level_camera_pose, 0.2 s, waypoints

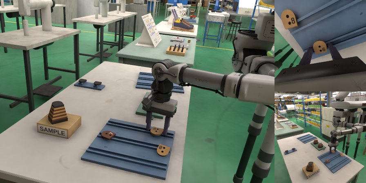R 108 463 761, 0 100 0, -91 0 41, 54. Base. Camera 494, 3 39 92, 100 -8 0
R527616440500600500409500541054 B500500500

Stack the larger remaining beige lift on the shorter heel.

R527615440500600500409500541033
